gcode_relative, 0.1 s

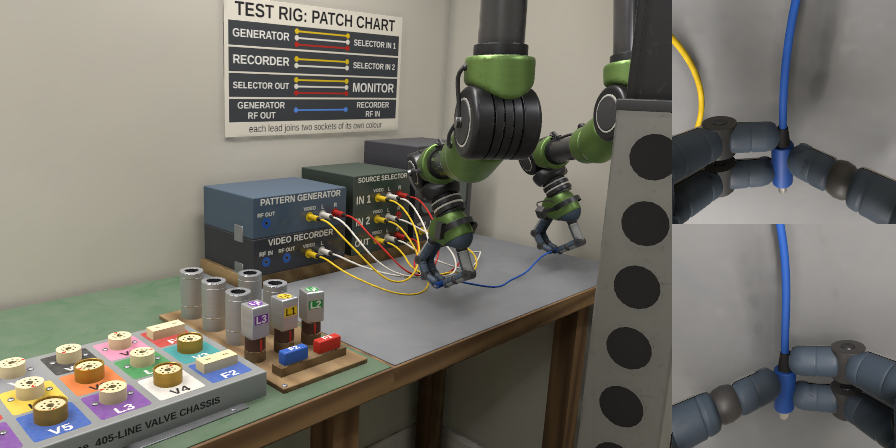R 211 -374 34, 4 -7 -100, 99 -11 5, 4, tips 0 -11 126, 12 11 130, -12 11 130. L 256 41 33, 8 4 -100, -99 8 -8, 5, tips 0 10 127, 12 -11 130, -12 -12 130. Base. Camera -388 1056 413, 66 -72 -21, -74 -68 3

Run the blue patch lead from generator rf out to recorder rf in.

T1 G91 G1 X4.2 Y2.2 Z1.7 A0.2 B-0.4 C1.0 S0.0
T2 G91 G1 X1.2 Y1.6 Z1.0 A-0.2 B-0.6 C-1.0 S0.0
